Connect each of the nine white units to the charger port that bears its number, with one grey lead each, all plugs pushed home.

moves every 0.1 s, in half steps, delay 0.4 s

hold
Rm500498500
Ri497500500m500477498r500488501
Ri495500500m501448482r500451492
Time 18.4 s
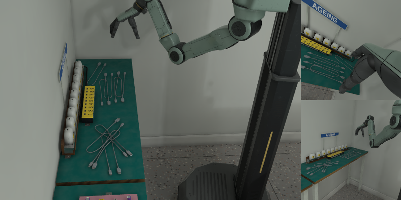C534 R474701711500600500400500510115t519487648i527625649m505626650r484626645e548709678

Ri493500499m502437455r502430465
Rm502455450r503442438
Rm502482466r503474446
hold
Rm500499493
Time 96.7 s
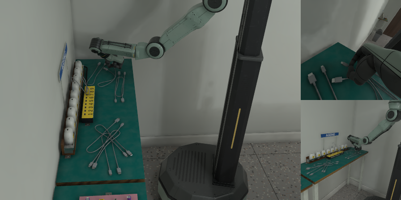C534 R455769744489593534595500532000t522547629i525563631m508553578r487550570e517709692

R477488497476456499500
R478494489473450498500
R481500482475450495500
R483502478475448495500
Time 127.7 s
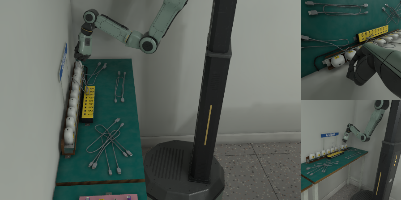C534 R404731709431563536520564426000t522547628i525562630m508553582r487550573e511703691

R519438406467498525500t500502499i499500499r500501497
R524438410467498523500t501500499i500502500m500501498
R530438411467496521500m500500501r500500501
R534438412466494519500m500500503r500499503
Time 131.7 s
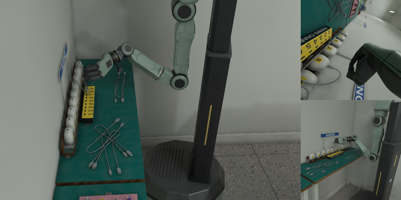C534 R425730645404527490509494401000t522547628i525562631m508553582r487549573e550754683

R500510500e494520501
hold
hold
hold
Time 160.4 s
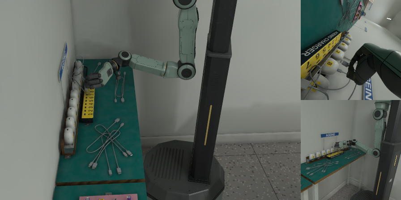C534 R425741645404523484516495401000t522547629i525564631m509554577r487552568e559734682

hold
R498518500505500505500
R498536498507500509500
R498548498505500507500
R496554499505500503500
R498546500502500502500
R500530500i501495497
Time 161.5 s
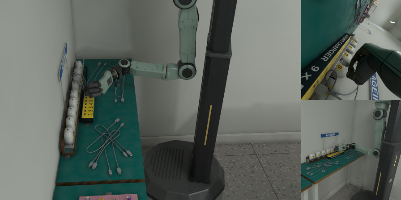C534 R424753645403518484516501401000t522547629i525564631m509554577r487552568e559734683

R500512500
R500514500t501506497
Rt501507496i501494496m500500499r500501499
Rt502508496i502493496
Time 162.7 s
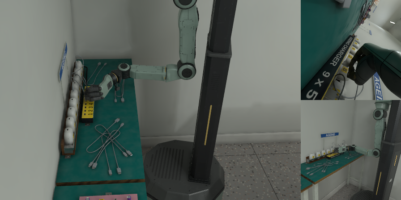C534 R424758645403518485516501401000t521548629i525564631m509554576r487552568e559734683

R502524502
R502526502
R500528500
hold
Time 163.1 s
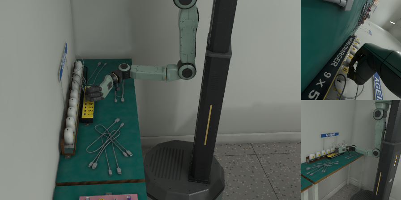C534 R424758645403518484516500401000t521548629i525564632m509554576r487552568e559734682

R498528500
hold
hold
R498520500
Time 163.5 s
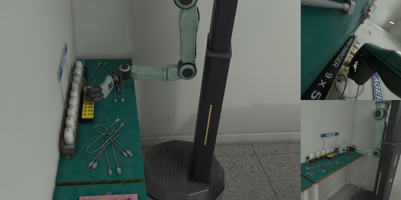C534 R425759645403517484516500401000t520548629i525564632m509554576r487552568e559734682

R498512500
R498506500t504513492i503487491m500499503r500499502
R498502500t503506496i501494496m499499507r500499506
R498500500t502497499i500504499m500497510r500497510
R498498500t502492499i499508499m500500505r500497508
Rt502490500i499511500m500500503r500499506
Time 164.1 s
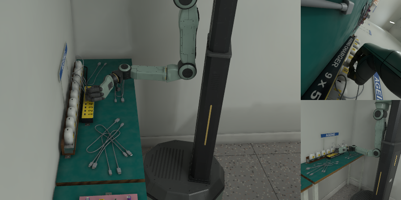C534 R425759645403519484516500401000t520548629i525564631m509553578r487551569e560735682

Rt500493500i499508500m500500503r500500503
Rt500498500i500502500m500500503
Ri500499500m500501503
hold
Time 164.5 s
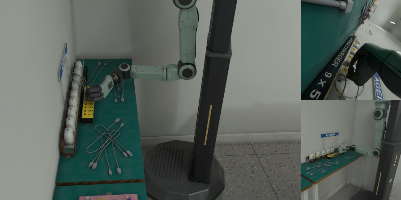C534 R425758646403519485516501401001t523541628i524572630m508552585r487548578e560734682

hold
R498488502500500502500t500500501
R496470503501500504500
R492450503499498504500
R490432503
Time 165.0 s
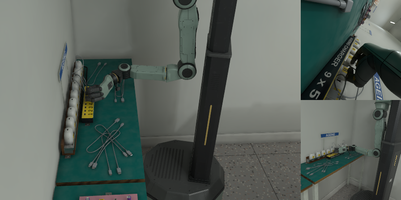C534 R425758645403519485516501401005t523539628i524574630m508552589r487549580e560734682

R492424503497498490500
R496426503495500476500
R499452506493506467500
R501480510493512461500t500498500i500501500
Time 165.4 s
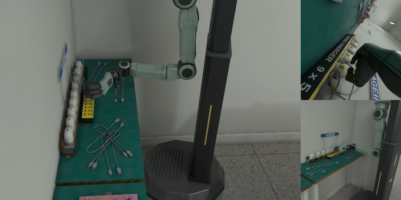C534 R423750646403516484517501401005t523539629i524574630m508553589r487549580e559735682

R502498516492518455500i500502500
R503510522491522453500
R504516526491528453500
R504518528489532453500
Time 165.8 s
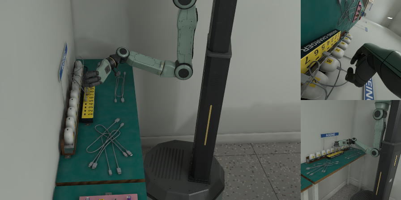C534 R423738648408538486512493401005t523539629i524574630m508553589r487549580e553735682

R504516528488536457500
R504518530490540459500
R504516530489542463500
R502514530489542465500
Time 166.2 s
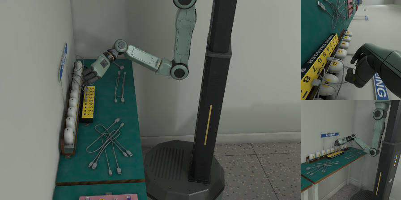C534 R424741653424565498491486401008t523537629i524576630m508553589r487549580e547735683

R504514532489544467500
R502512530488548471500
R502510528488550473500
R502508530489550475500
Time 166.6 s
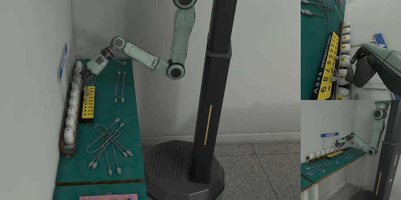C534 R427747661452587512453486413008t523537629i524576630m508553589r487549580e543735683

R500508530487550480500
R500506528487552482500
R500506526490552483500
R498506527490554487500
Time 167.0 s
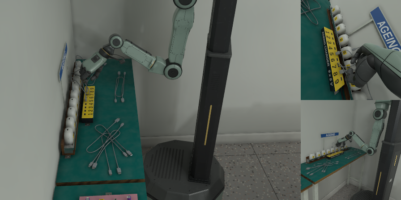C534 R428749668474595517425491434008t523537629i524576630m508553589r487549580e539735683

R498504527488554489500
R498504527489554491500
R496504527491556493500
R494502527491556495500
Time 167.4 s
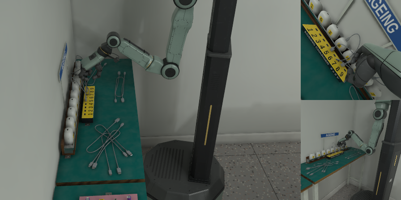C534 R429751674494599514405498470008t523537629i524576630m508553589r487549580e535734682

R494502527492554497500
R495504525492554499500
R496502527494556503500
R494502527495556505500
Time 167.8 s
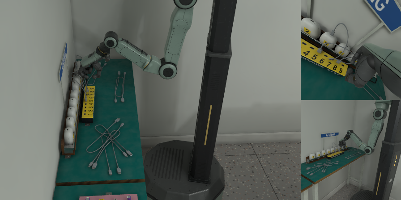C534 R428752680504600505401504512008t523537629i524576630m508553589r487549580e531734682

R494504527495556505500
R494504527495556507500
R496506529497554508500
R496506529499554510500
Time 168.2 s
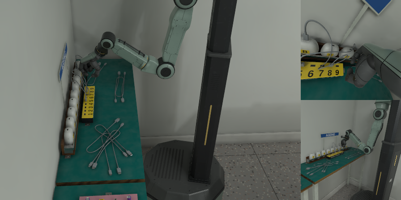C534 R427752686504600497415505553008t523537629i524576630m508553589r487549580e529733681

R496512529500556512500
R498516529500554514500
R500530528502554512500
R502544526503554510500
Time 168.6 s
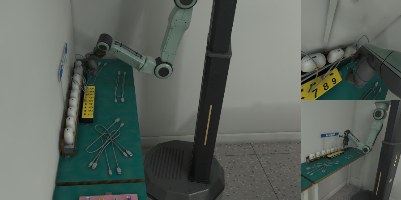C534 R426754692496600493445504583008t523537629i524576630m508553589r487549580e526733680

R504546516503538506500
R505540505500518502500
R504526501500508500500
R502514500500504498500
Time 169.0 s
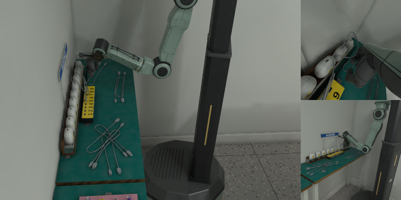C534 R425760699483598499490500599008t523537629i524576630m508553589r487549580e523732680

R500506500
R500504500
hold
hold
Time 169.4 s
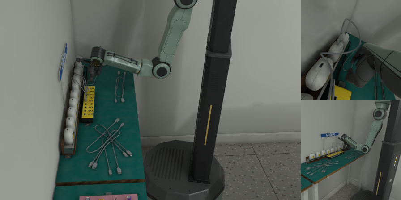C534 R426766700482598501499499600008t523537629i524576630m508553589r487549580e523732680

hold
R498506498498510500500
R496512499498518500500
R494520499500518500500
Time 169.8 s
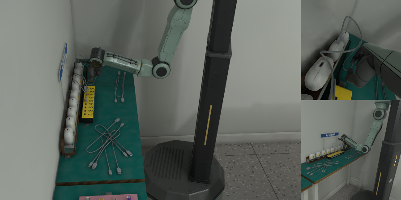C534 R426767700483598500499499600008t523537629i524576630m508553589r487549580e523732680

R494528499500516500500
R496530499500510500500
R496528499
R498520500
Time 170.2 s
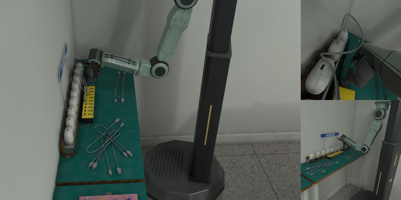C534 R425771700482598502511500599008t523537629i524576630m508553589r487549580e520731679

R498514500
hold
hold
Rt500502500i500498500
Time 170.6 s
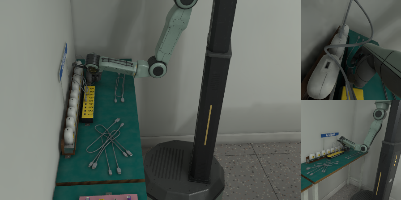C534 R424776700483598502514500599008t523537629i524576630m508553589r487549580e518731679

Rt500505500i500495500
hold
Ri501495500
R500502500i501495500
Rt500502500
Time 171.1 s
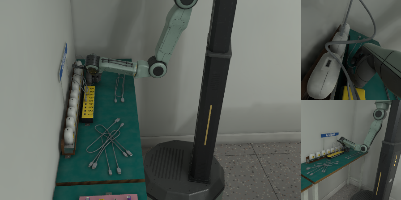C534 R424777700482598502514500599004t522539628i524574630m508553589r487549580e518731679

Rt500502501i500496501
Rt500503501i500496501
Rt499503500i500496500
Rt499504500
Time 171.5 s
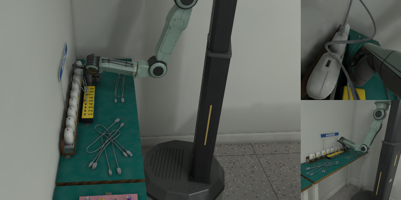C534 R424777700483598502514500599000t523543628i525568630m508553589r487549580e518731679

Rt500504500i500498500
Ri500497499
Rt500504500i501495499
Rt500504500
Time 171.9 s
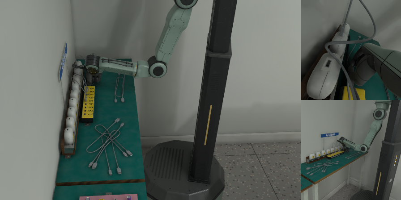C534 R424776700482598502514500599000t522547628i525564631m508553589r487549580e518731679

Rt501502498i501497498
Rt501508495i501492494m500500497r500500497
Rt502514492i503487491m500500496r500500496
Rt502515492i503485491
Rm500500496r500500497
R500498500m500500496r500500497
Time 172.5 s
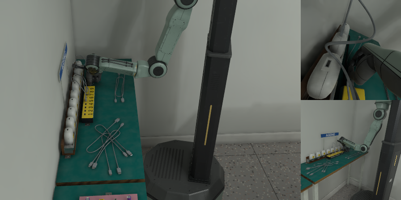C534 R424776700483598502514500599000t522547628i525563631m508553587r487549578e518731679

R502492500m500500496r500500497
R510484499498500498500t502515491m500500496r500500497
R520480497496498499500t502512494i502489493m500500496r500501497
R524482495496496499500t501508496i501493495m500500497r500501497
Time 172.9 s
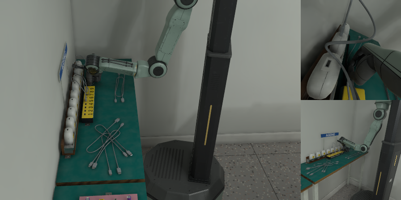C534 R424776700483598502514500599000t522548629i525563631m508553583r487549574e518731679

R524486495496496499500m500501497r500501497
R514492496498496498500r500501497
hold
Rr500502499
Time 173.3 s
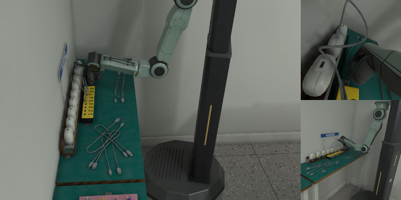C534 R428773699483599500512502599000t522548629i525563632m508553578r487549571e521732679

hold
R502500500
R514498496498494500500
R531496492494488499500
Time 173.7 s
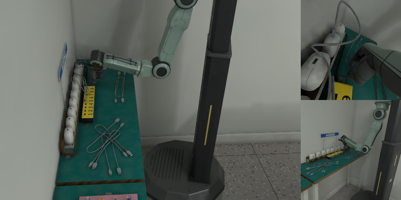C534 R429772698484599499511503599000t522548629i525563631m508554576r487551568e523732679

R552494485490476497500
R570494480490466497500
R578494477495462497500i502492495
R575498475500460498500t502510495i502491494
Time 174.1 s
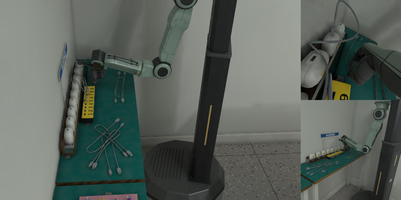C534 R433771697485599496506505600000t522548629i525563631m508554576r487552568e527733680

R567510477502468498500t502511494i502489494
R558518482504478497500t502513493i502488492
R541520486504488497500t502512494i502489493
R525516490t501509495i501491495m500500499
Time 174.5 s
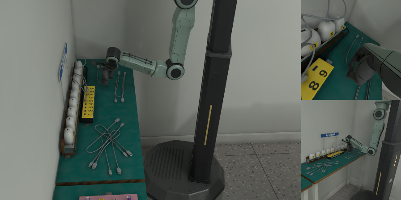C534 R451770691490599488475509596000t522548629i526563631m508554576r487552568e548735683

R512508496t501505496i501496496m500499502r500499502
R504502499500500500500t501497498i500504498m500499509r500499506
Rt500492499i499510499m500499508r500497510
Rt500491501i498511501m499500510r500497508
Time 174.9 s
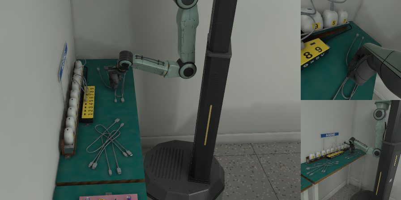C534 R459774689492599489468507594000t522548629i525563631m508554576r487552568e560734685

Rt500494501i499507501r500499506
Rm500500504r500500503
hold
Rm500500501
